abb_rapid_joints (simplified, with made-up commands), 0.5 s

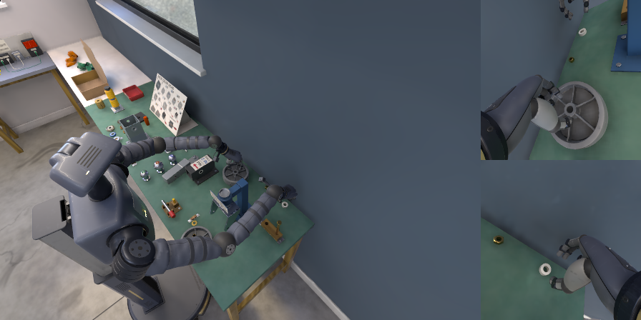R joints 54 7 -30 49 23 -56 9, 757 -133 94, 7 2 -100, 98 17 7, 47, tips 15 16 124, 24 77 125, 6 78 125, -10 40 66, -21 39 60. L joints 48 36 -51 80 58 -57 -4, 635 184 86, 0 0 -100, -82 58 0, 28, tips 15 -17 125, 15 -76 126, 6 -44 74, -10 -40 66, -22 -39 59. Torso joints 745. Base. Camera 235 -603 1178, 32 57 -76, 86 -50 -2
T_ROB_R: MoveAbsJ [53.7,6.8,-30.3,49.1,22.5,-55.9,9.1], v10, fine, tool0;
T_ROB_R: g_MoveTo 46.6;
T_ROB_R: Set_thumb [15.3,16.1,124.2];
T_ROB_R: Set_index [23.5,77.3,125.3];
T_ROB_R: Set_middle [6.4,78.0,124.8];
T_ROB_R: Set_ring [-9.7,40.4,65.9];
T_ROB_R: Set_little [-20.9,38.7,59.8];
T_ROB_L: MoveAbsJ [48.4,35.7,-51.2,80.1,58.4,-57.1,-4.3], v10, fine, tool0;
T_ROB_L: g_MoveTo 27.8;
T_ROB_L: Set_thumb [15.2,-17.1,124.6];
T_ROB_L: Set_index [15.4,-76.0,125.7];
T_ROB_L: Set_middle [5.8,-43.7,74.0];
T_ROB_L: Set_ring [-9.7,-40.2,66.4];
T_ROB_L: Set_little [-21.5,-39.0,59.4];
Set_torso [744.6];
Set_base [0.0,0.0,0.0];

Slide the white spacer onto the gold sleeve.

T_ROB_R: MoveAbsJ [53.8,7.1,-30.1,49.9,22.6,-56.8,9.1], v80, fine, tool0;
T_ROB_R: g_MoveTo 46.9;
T_ROB_R: Set_thumb [15.4,15.9,124.2];
T_ROB_R: Set_index [23.5,77.1,125.3];
T_ROB_R: Set_ring [-9.7,40.5,65.3];
T_ROB_R: Set_little [-20.6,38.7,59.8];
T_ROB_L: MoveAbsJ [51.1,36.8,-50.5,82.9,59.5,-61.1,-2.5], v30, fine, tool0;
T_ROB_L: g_MoveTo 27.9;
T_ROB_L: Set_thumb [15.2,-17.3,124.6];
T_ROB_L: Set_index [15.4,-76.1,125.8];
T_ROB_L: Set_middle [5.7,-43.7,74.0];
T_ROB_L: Set_ring [-9.7,-40.2,66.6];
T_ROB_L: Set_little [-21.3,-39.0,59.1];
Set_torso [709.7];
